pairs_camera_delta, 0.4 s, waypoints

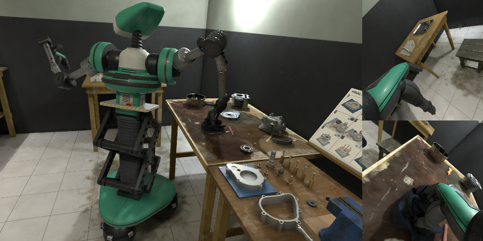R 187 26 1407, -6 91 40, -15 -41 90, 60, tips 15 10 124, 21 84 125, 4 84 125, -13 85 121, -28 87 109. L -867 -376 1650, -6 92 39, -27 37 -89, 96, tips 15 12 123, 21 -106 124, 4 -106 125, -13 -107 122, -28 -104 102. Base. Camera 581, 6 -92 -39

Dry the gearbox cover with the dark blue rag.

R: position x=+0 y=+0 z=+0 rotation rx=-0.1 ry=+0.0 rz=+0.0 grip=+1 thumb thumb_x=+0 thumb_y=+0 thumb_z=+0 index index_x=-1 index_y=+0 index_z=+0 middle middle_x=+1 middle_y=+0 middle_z=+0 ring ring_x=+0 ring_y=+0 ring_z=+0 little little_x=+0 little_y=+0 little_z=+0 | L: position x=+0 y=+0 z=+0 | base forward=+0 left=+0 turn_left=+0.0
